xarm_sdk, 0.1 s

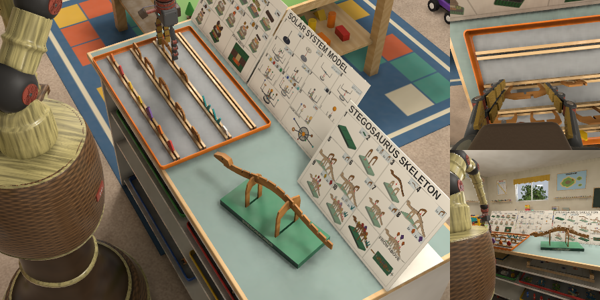R 263 650 59, 0 0 -100, 56 -83 0, 90. Camera 743 -1068 1466, -11 67 -74, 99 16 -1
arm.set_servo_cartesian([262.7, 649.5, 58.7, 179.8, 0.2, 34.2])
arm.set_gripper_position(582)

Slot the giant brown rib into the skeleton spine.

arm.set_servo_cartesian([262.8, 649.5, 62.5, 179.8, 0.1, 34.2])
arm.set_gripper_position(513)
